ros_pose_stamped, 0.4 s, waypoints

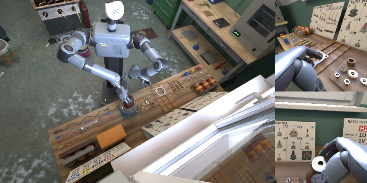R 486 154 268, -2 56 -83, 99 14 6, 39, tips 17 17 124, 26 72 124, 6 71 124, -14 43 56. L 293 327 111, 47 10 -87, 8 -99 -7, 71, tips 16 13 122, 29 -105 124, 6 -44 75, -13 -40 67. Base. Camera 987 66 1344, -46 13 -88, 4 99 12
right_pose: {position: {x: 0.4863, y: 0.1541, z: 0.2683}, orientation: {x: -0.620, y: -0.728, z: -0.214, w: 0.199}}
right_gripper: {position: 0.0387}
right_thumb: {thumb_x: 0.0168, thumb_y: 0.0167, thumb_z: 0.1236}
right_index: {index_x: 0.0259, index_y: 0.0724, index_z: 0.1245}
right_middle: {middle_x: 0.0056, middle_y: 0.0714, middle_z: 0.1243}
right_ring: {ring_x: -0.0136, ring_y: 0.0430, ring_z: 0.0562}
left_pose: {position: {x: 0.2935, y: 0.3266, z: 0.1106}, orientation: {x: -0.968, y: -0.028, z: -0.246, w: 0.045}}
left_gripper: {position: 0.0713}
left_thumb: {thumb_x: 0.0164, thumb_y: 0.0132, thumb_z: 0.1217}
left_index: {index_x: 0.0290, index_y: -0.1054, index_z: 0.1236}
left_middle: {middle_x: 0.0056, middle_y: -0.0437, middle_z: 0.0750}
left_ring: {ring_x: -0.0131, ring_y: -0.0400, ring_z: 0.0667}
base: {forward: 0.0000, left: 0.0000, turn_left: 0.000}

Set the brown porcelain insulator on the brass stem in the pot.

right_pose: {position: {x: 0.4853, y: 0.1534, z: 0.2708}, orientation: {x: -0.620, y: -0.728, z: -0.214, w: 0.200}}
right_gripper: {position: 0.0239}
right_thumb: {thumb_x: 0.0226, thumb_y: 0.0567, thumb_z: 0.1107}
right_index: {index_x: 0.0248, index_y: 0.0528, index_z: 0.1186}
right_middle: {middle_x: 0.0046, middle_y: 0.0556, middle_z: 0.1190}
right_ring: {ring_x: -0.0134, ring_y: 0.0425, ring_z: 0.0566}
left_pose: {position: {x: 0.2532, y: 0.4669, z: 0.1068}, orientation: {x: -0.938, y: -0.256, z: -0.229, w: 0.051}}
left_gripper: {position: 0.0711}
left_thumb: {thumb_x: 0.0165, thumb_y: 0.0134, thumb_z: 0.1221}
left_index: {index_x: 0.0290, index_y: -0.1054, index_z: 0.1242}
left_middle: {middle_x: 0.0056, middle_y: -0.0437, middle_z: 0.0751}
left_ring: {ring_x: -0.0133, ring_y: -0.0399, ring_z: 0.0660}
